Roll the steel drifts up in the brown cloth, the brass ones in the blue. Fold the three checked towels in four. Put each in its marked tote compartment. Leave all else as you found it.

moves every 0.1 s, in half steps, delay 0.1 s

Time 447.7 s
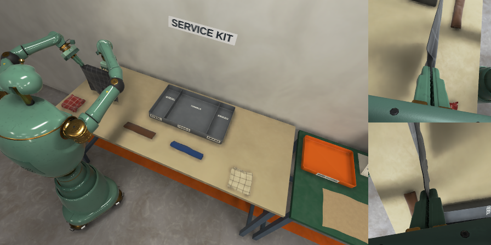C552 R393740538500600500536500593002e418705473 L338740559562575477464501407002e251708523

hold
hold
hold
hold
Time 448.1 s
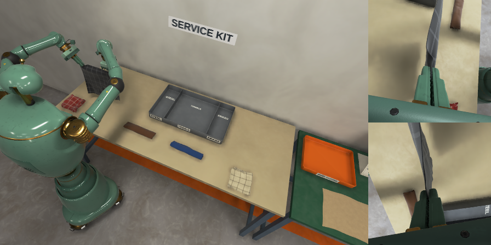C552 R393741538500600500536500593002e418705473 L339740559563574476464500407002e251709523

hold
hold
L498498498
hold
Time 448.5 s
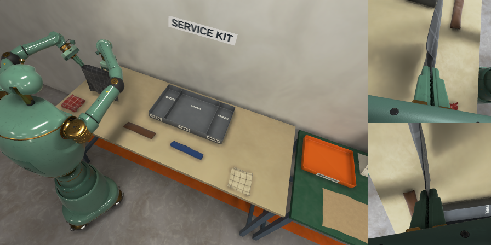C552 R393741538500600500536500593002e418705473 L339740559563574476464500407002e251709523

hold
hold
hold
hold
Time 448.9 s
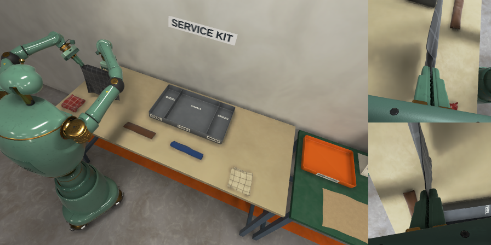C552 R393741538500600500536500593002e418705473 L339740559563574476464500407002e251708523

hold
hold
hold
hold
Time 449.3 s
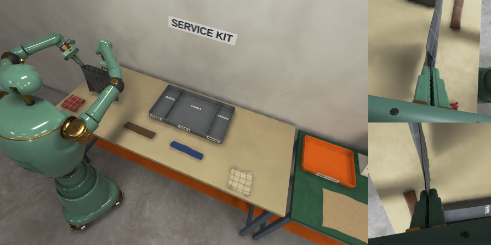C552 R393741538500600500536500593002e418705473 L339740559563574476464500407002e251708523

hold
hold
hold
hold
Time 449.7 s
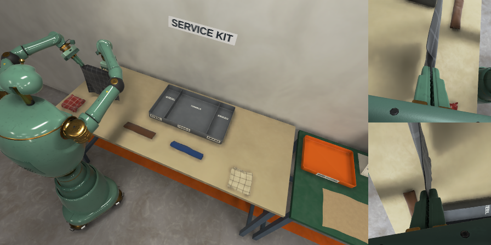C552 R393741538500600500536500593002e418705473 L339740559563574476464500407002e251708523

hold
hold
hold
hold
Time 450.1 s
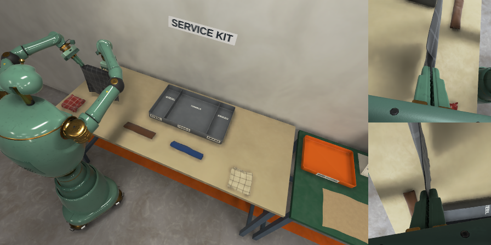C552 R393741538500600500536500593002e418705473 L339740559563574476464500407002e251708523

R491500470e524508490 L491500470
R483500441500502500500e549510473 L481500442
R479500426500502502500e551506470 L475500427500502498500
R479502426498502502500e543498470 L475500427
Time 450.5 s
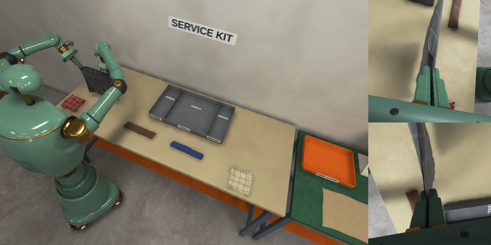C552 R391741532500600501537499593002e423706471 L337740553563574476464501407002e245708522

R479504430498504502500e540492468 L474502431498502498500
R479502430 L474502431498502498500
R479500428498502502500 L475500429
R479502426500502502500 L475500429500502498500
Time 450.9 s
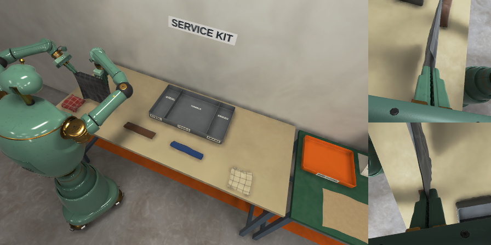C552 R387741517499600501538499592002e432705464 L331741538564573476463501407002e233709517

R481502428500502502500 L476502431
R481502430498504502500 L476502431498502498500
R481502430498504502500 L474502431
R479500428 L474500431500502498500
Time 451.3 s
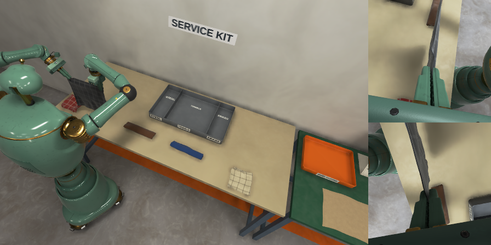C552 R382742502498600502540499591002e438704458 L327741523565572476463502407002e224711511

R479500426498502502500e514478474 L474500431
R483502430 L476502433
R488506449 L481506451498502500500
R491508466 L487508470
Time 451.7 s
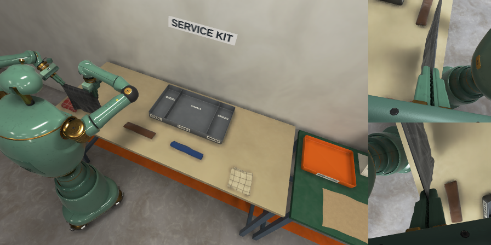C552 R377743487497600502542500591002e441700453 L321742508566571476462503407002e216712504

R492510474 L487510478
R492510474498502500500 L487510478498500502500
R494510475 L488510476
R494510477498500502500 L489510478
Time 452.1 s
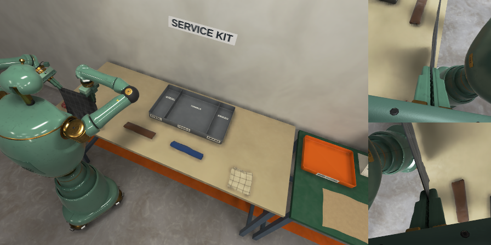C552 R375745481497600501542501591002e442700452 L319744502566570474462502408002e213714501

R497516483 L492516487498500502500
R500522490496500499500 L493522493497500504500
R499524492496500499500 L495526495
R499524494 L496524497500500502500
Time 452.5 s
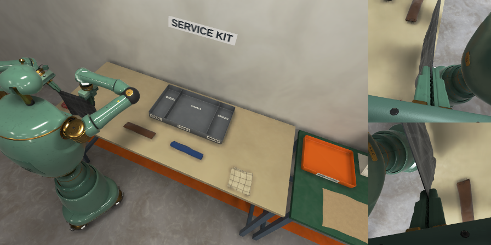C552 R374748477496600499542503591002e443703452 L318747499566570473462500408002e211716500

R504524503 L499524506
R508524511502500498500 L502524514502500500500
R506516511 L502516512
hold
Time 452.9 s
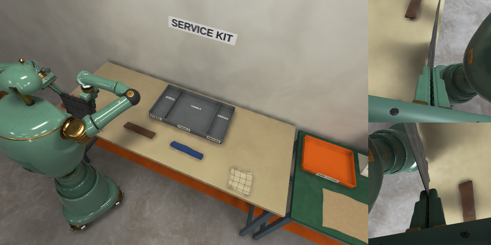C552 R374754478496600499542503591002e443707453 L318753500566570473462500408002e211717500

hold
L496498501
hold
hold
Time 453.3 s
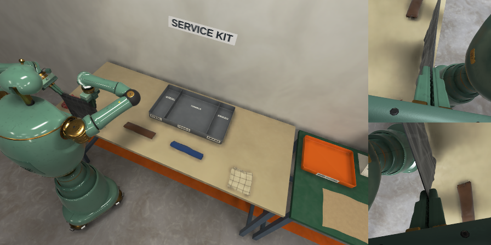C552 R374754479496600500542502591002e443707453 L318753500566570473462500407002e211718500

R505510507502500498500 L500510510504502501500
R510520516 L505520519
R514522527505500497500 L509522530506500499500
R517520535507500497500 L510520538e508498511
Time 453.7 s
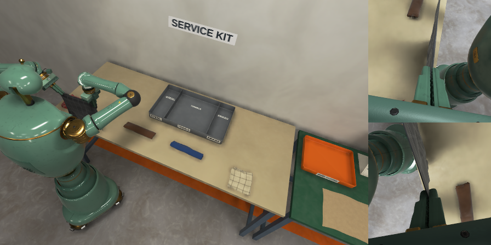C552 R375757481496600501542501591002e443709453 L319756502566571474461502408002e212718501

R516520537507500497500 L510520540506500499500
R516520539507500497500 L512520540508500499500
R516520539507500497500 L512520542508498499500
R516520539507500497500 L512518542506498499500
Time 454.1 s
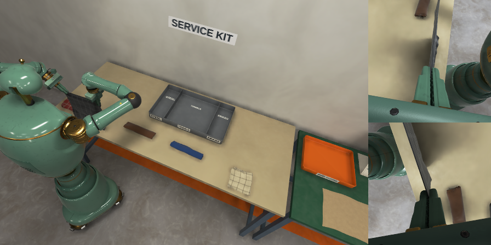C552 R378761489498600505542496590002e444714454 L322760510567571477461507408002e215718505

R516520537507500497500 L512518540506500499500
R516518537507500497500 L512520540506500499500
R516518537507500497500 L512520540508500499500
R516520537507498497500 L512518538508500499500
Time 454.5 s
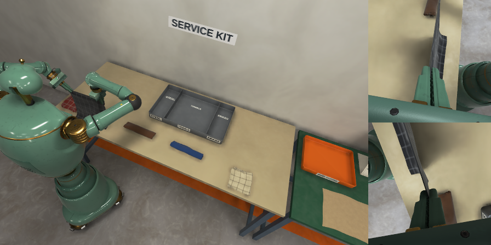C552 R381765497499600509542492590002e443719456 L325764519568570480462511408002e219720508

R516520537507500495500 L510518538506500499500
R516518537507500495500 L512520540507500497500
R516518537507500497500 L512520540507498497500
R516520537507500497500 L512520540506498499500
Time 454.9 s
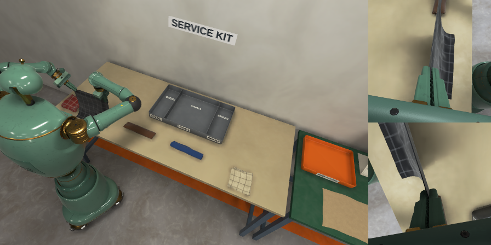C552 R385770505501599513542487590002e442723457 L329769527569570482461515409002e223722511

R518524539507500497500 L512522542508500499500
R517526543507500497500 L513526545508500499500
R517528543507500497500 L513528547506498499500
R519528544507500497500 L515526547506498499500e526508516
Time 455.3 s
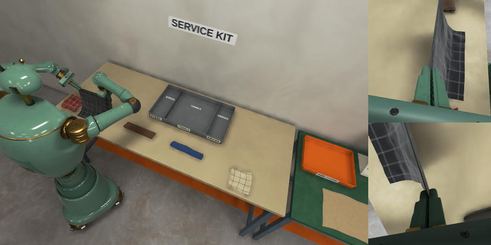C552 R388775514503599517542484589002e441729458 L332774535570570486462520410002e228725515

R519528544507500497500 L515528547509500497500
R519528544509500497500 L513528547509500497500
R517528543511500496500 L513528545509498497500
R518528541511500494500 L514528543511498498500
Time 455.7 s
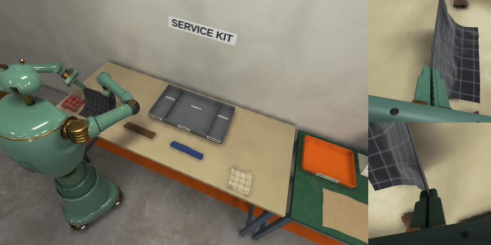C552 R392781524504598521541479589002e438735460 L336780545572569489462525411002e233728518

R518530539511500494500 L512530542512500498500
R514528537513500496500 L512528540513500496500
R511516522 L506518525
R505504507
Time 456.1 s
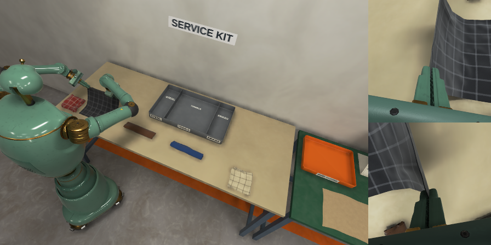C552 R395787532507596529540471587002e436741461 L339786554574567494463532413002e238733520

hold
hold
hold
hold
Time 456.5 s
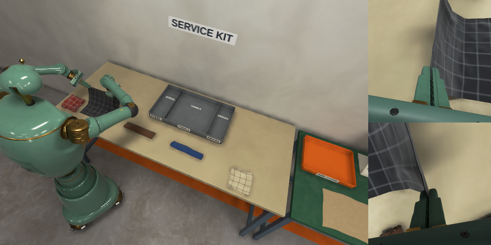C552 R395788533507595530540470586002e436741461 L339787555574567495463533413002e239734520

L498498502
hold
hold
R498502488 L493504491502498502500
R492506476 L487508480501498504500
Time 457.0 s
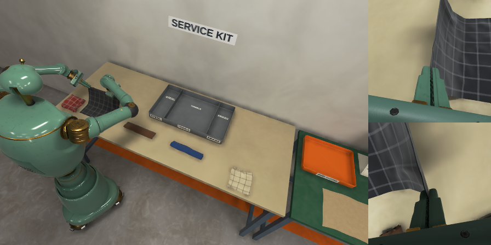C552 R395788533507595530540470586002e436741461 L339787555574567495464533413002e239734520

R489506470 L484508473503498505500
R489506470 L484510471
R487508468502502498500 L482512471503498505500
R485510465 L481512469505498505500
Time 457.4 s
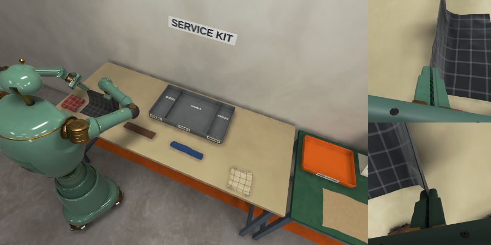C552 R392790527507595531540469586002e438742459 L336789549572569497464534413002e235733518

R486510463503500496500 L479508466507498505500
R486512463505500497500 L479510466507498505500e478484488
R486516463505500497500 L481516469507498505500e483486491
R488518464507500497500 L481520467510498504500
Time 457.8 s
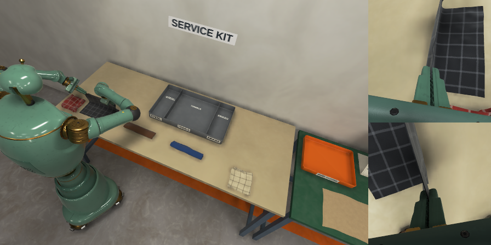C552 R389792520509594534540466585002e439743456 L333792542570571501464537414002e230730516

R486522463507500497500 L479522466510496504500
R485522465507500497500 L479522468508496503500
R487524468 L480526471507496505500
R489530470504502499500 L482530473507498505500
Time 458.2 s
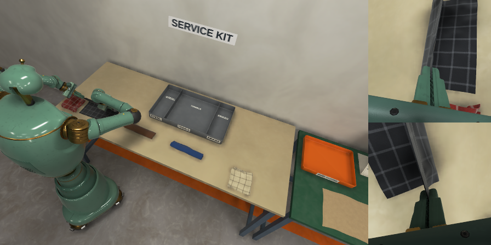C552 R385797512510592538539461583002e440747454 L329796534569572507465541416002e226730514

R488532472505502497500 L484532475507498505500
R488534472505500497500 L484534475507496505500
R492532476 L485532479508496503500
R495532479502500498500 L486532484
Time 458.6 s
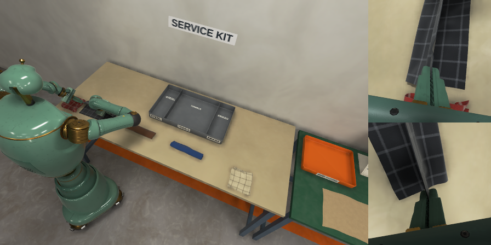C552 R382804507511591541539458582002e440752452 L326803528566574511465544417002e224734511

R495532481 L488534486504498503500
R495530483502500498500 L490532488e494530487
R498518489 L491518493
R501506496 L494506499
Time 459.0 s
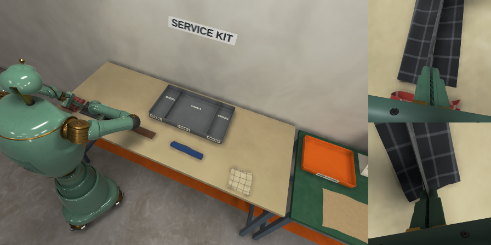C552 R381810503512590542538457582002e439756450 L325810525566574513465545418002e223740509

hold
hold
R504508501505500495500 L496510499506498503500
R504516503511498494500 L494518497510496502500
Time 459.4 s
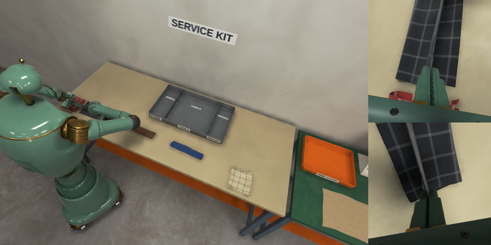C552 R381811503512590543538456581002e439757449 L325810525566574513465546418002e223741509

R504518503513496492500 L494520497512496502500e492532485
R506518503513496492500 L494518497512496502500e493534483
R502518498513498492500 L495518495512496504500e493534481
R501516494513498492500 L493516495510496504500e492536474
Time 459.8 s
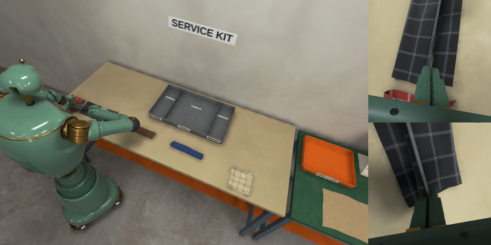C552 R381815504515585551534447578002e438760448 L324815524565573520466551421002e222746506

R499514492513498492500 L493514493510496504500e492540472
R499514492511498494500 L493514495510496504500e492540472
R501508496507500495500 L494510499508496503500
hold
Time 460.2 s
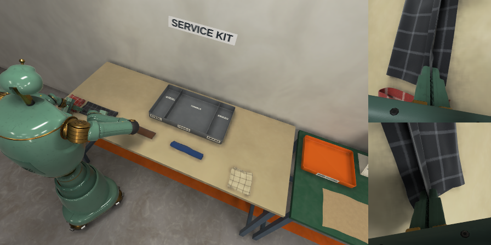C552 R380818503518579558530439574002e437764446 L324818522563573526467555424002e221755501

hold
L496500501
R504498499500500500500 L496498501500500500500
R504486501491502505500 L497486506494502499500e494490499
R505472505483504507500 L499472508488504496500e492482501
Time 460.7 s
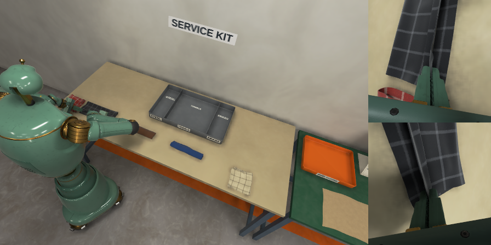C552 R380818503518579558530439573002e437764446 L324818522563573526467556424002e220755500

R505464505478504509500 L499464508486506496500
R505464505480504509500 L498464510486506496500
R508464513485504506500 L503464517488504498500
R513466522489502502500 L506466523490502500500
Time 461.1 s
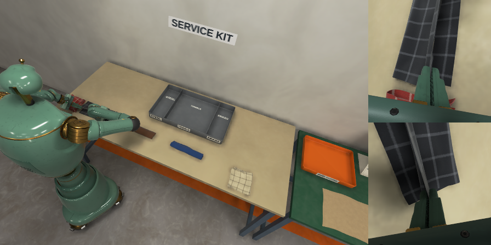C552 R381811504514587547535451580002e439758448 L324811524567573517466550420002e219750502

R514466527491500503500 L507468530493500503500
R514466528491500503500 L507468530493498503500
R514466527491502503500 L507466530493498505500
R512468526492502501500 L507466530493500505500
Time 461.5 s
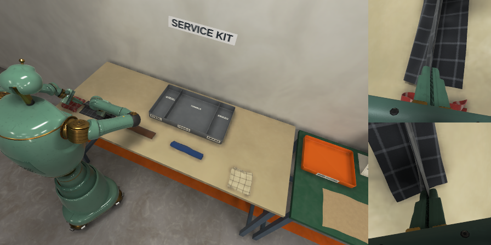C552 R383804509511590541537458583002e439752452 L326804529566574512465544417002e221746505

R514472528494500501500 L507470532493500503500
R513472530494500501500 L507474532495500503500
R513474530494500501500 L509474532495500503500
R513474530494500501500 L509474532495498503500
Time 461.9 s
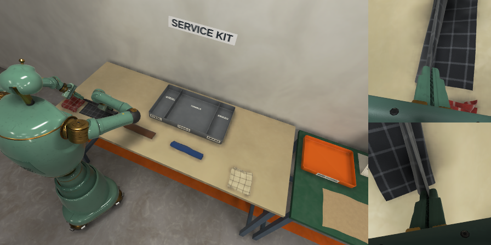C552 R385798515510593536538463585002e439747455 L329797535565576508464540416002e225744509

R514474528493502503500 L509474532493498503500
R513474530493502503500 L509476534495500503500
R515480535 L510480538495500503500
R518486539498500500500 L512484542
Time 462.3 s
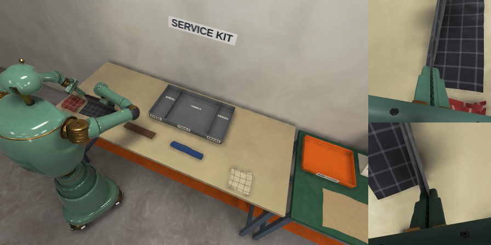C552 R388792522508594532539467586002e438743458 L331792542564577504463535414002e229742513

R519486544498500500500 L514486543
R516488539498500500500 L512490540500500502500
R506500511500500498500 L502502514
R497512483504500499500 L492512487502498500500
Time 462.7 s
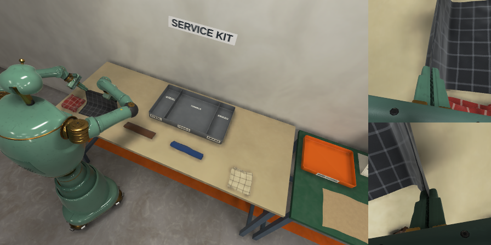C552 R391790531508595530539469587002e435741461 L334789550563578503463534413002e235741516

R491518468504500499500 L484518471506498499500
R489520466505500497500 L485520469
R491522468505500497500 L484522471504500499500
R491520468505500497500 L484522471506500499500
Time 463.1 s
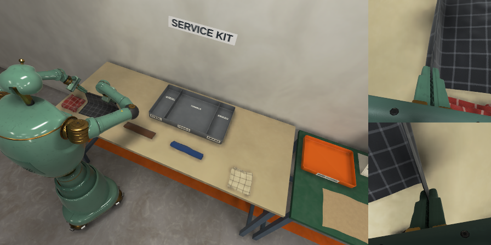C552 R389793526509594533538466586002e437744459 L333792546564577505464536414002e232743514

R491518468505500497500 L485520469506500499500
R491520466507502497500 L485520467506498499500
R491524468 L484524471506498499500
R491528470504500499500 L486528473506500499500
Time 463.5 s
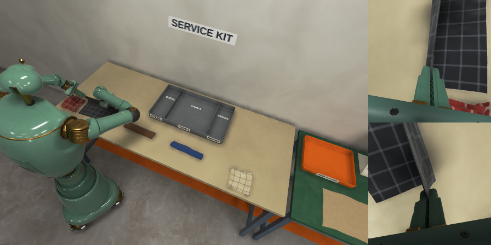C552 R387797519510592538538461584002e438747456 L330797539565575509464541416002e227744510

R491528470505500497500 L486530473
R493526470 L486528473504500499500
R497516481502500498500 L490516484
L495506495
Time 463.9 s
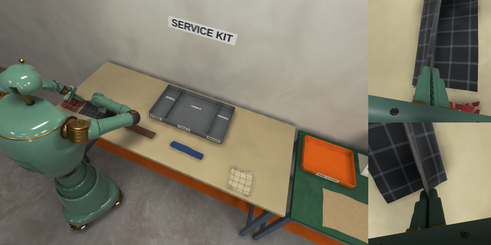C552 R384803513512591540537458583002e439751453 L328803533566574511465544417002e223747507

R502502498
hold
hold
hold
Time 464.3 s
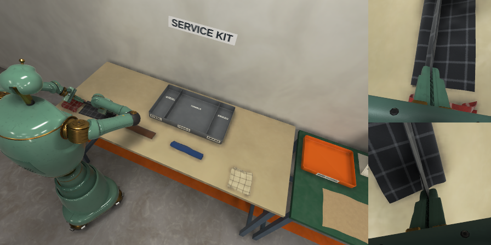C552 R384804513512590541537458583002e439751453 L328804532567574511465544418002e223747507

hold
hold
hold
R498512489502500498500 L491512493504498503500
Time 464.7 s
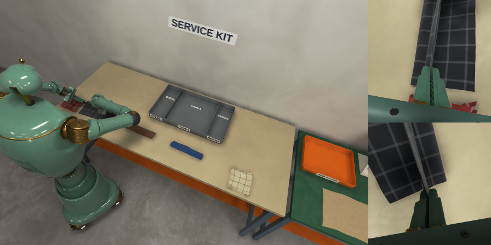C552 R384804513512590541537458583002e439751453 L328804532567574511465544418002e223747507

R493522481505500497500 L487524482505496505500
R491526478507498495500 L485528477506496503500
R491526478507498495500 L485528477506498503500
R493526481507500495500 L485528479508498503500
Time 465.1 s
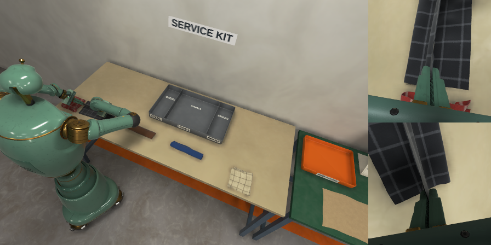C552 R383808510513589544536455582002e439754451 L326808529565574514465546418002e222749505

R495524483509500495500 L486526484510496504500
R495524483511500496500 L488524486510496504500
R497522483511500496500 L490522484508496503500
R498518488511500494500 L490518486508496501500
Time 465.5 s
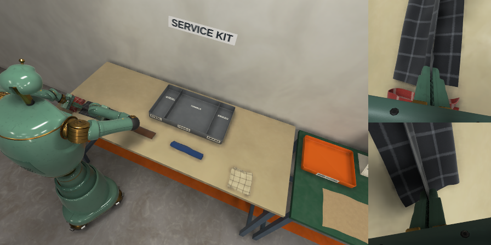C552 R381813506515586549534449579002e437759449 L324813525564574519466550421002e220753501

R498516489511500494500 L491516491510498502500
R497514491511498494500 L493514493510498504500
R499512492511498494500 L493512493508496503500
R501506494
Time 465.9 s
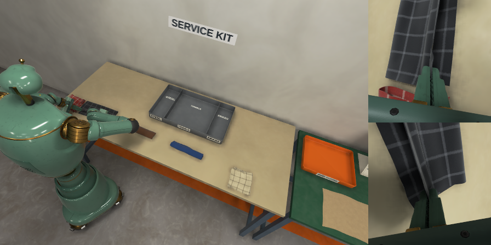C552 R380817504518581556531441575002e436763447 L323817522563573525466555423002e219756499

hold
L496502501
hold
R504500499500500498510 L496500501502498500510
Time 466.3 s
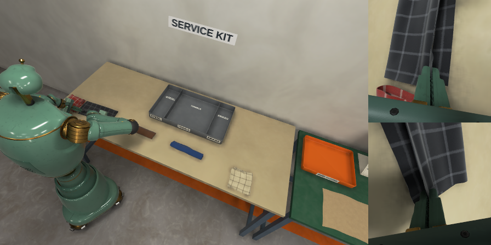C552 R380818503518579559530439573002e436764446 L322818521563573526467556424002e219757498

R504498501500500498506 L497500504502498500506e499510494
R502496502 L499498504502500502505e499512492
R501496504 L501496504e501510494
R501496504500500500506 L503496505500500500508e503506496
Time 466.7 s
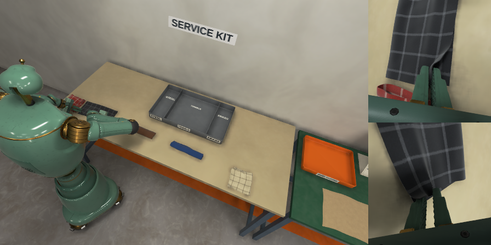C552 R380818503519579559529439573012e436764446 L322818522562573527467556424010e219758497

R501496504 L503498505e503508496
R501496504500500502505 L501496504e500504498
R500498498491500505500 L498496500499504506500e503496507
R499498492481500507503 L497496493496510512506e506490515
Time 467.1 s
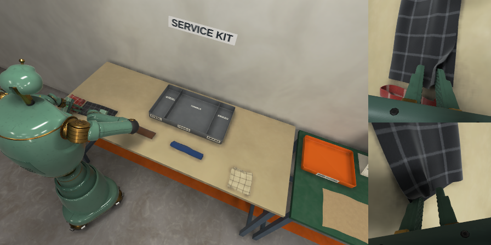C552 R381817505518579558530439573022e437763447 L323817523562573527467556424018e219759496

R497498491476500508500 L495498491496512515500
R497496491476500508500 L495496493494512515500
R499488492476502508500 L495488495492512515500
R501482494474502508504 L495478495492510515504
